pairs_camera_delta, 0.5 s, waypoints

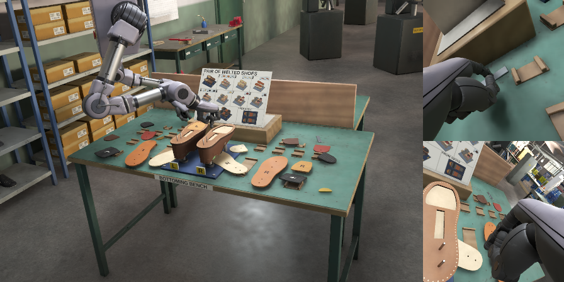R 1 -65 1692, 22 87 43, 85 -39 35, 0, tips 21 45 81, 20 47 125, 5 43 75, -11 40 66, -27 37 60. L -171 -111 2366, 0 91 42, -96 -12 26, 0, tips 32 -79 95, 27 -112 121, 5 -41 64, -11 -37 59, -27 -36 55. Base. Camera 837, -7 -91 -40

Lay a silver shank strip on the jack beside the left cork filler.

R: position x=+0 y=+0 z=-1 thumb thumb_x=+0 thumb_y=+0 thumb_z=+1 index index_x=+0 index_y=+0 index_z=+0 middle middle_x=+0 middle_y=+0 middle_z=+0 ring ring_x=+0 ring_y=+0 ring_z=+0 little little_x=+0 little_y=+0 little_z=+0 | L: position x=-4 y=-12 z=+32 rotation rx=-0.1 ry=-0.5 rz=+0.8 thumb thumb_x=+2 thumb_y=+0 thumb_z=+1 index index_x=-1 index_y=+5 index_z=+2 middle middle_x=+0 middle_y=+1 middle_z=+0 ring ring_x=+0 ring_y=+0 ring_z=+1 little little_x=+0 little_y=+0 little_z=+0 | base forward=+0 left=+0 turn_left=+0.0
